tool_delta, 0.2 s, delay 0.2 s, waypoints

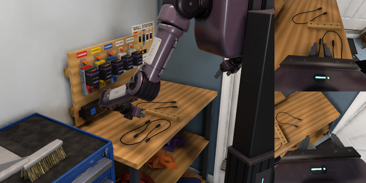R 463 500 1452, -26 77 58, 90 -1 43, 74. L -2 644 1272, 49 59 64, 79 -1 -61, 22. Base. Camera 719, -1 37 93, 100 3 0

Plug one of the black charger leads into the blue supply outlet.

R500501500500500500500 L497499506497501503500 B500500500
